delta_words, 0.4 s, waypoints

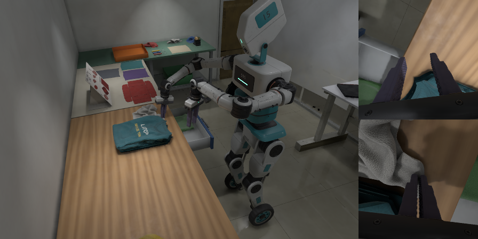R -169 1004 1552, -16 99 -6, 92 17 36, 5. L 37 818 1186, -13 99 2, -60 -7 -79, 46. Base. Camera 1822, -2 56 83, 100 4 0

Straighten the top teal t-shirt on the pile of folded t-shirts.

R right 2 down 1 away 2 tipaway 0 open 1 L right 0 B500500500
